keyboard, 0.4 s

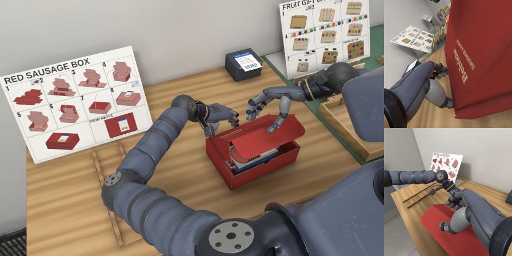R 160 611 573, -50 74 -45, -73 -8 68, 50, tips 15 15 124, 21 79 125, 4 80 125, -12 80 121, -27 81 110. L 75 780 692, 15 99 9, -85 17 -50, 73, tips 15 -3 124, 21 -90 125, 4 -91 125, -12 -91 122, -27 -92 108. Base. Camera 832, -3 74 67, 100 4 0

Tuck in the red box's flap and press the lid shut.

R> d2 f14 s3 i1 j1 L> d2 s2
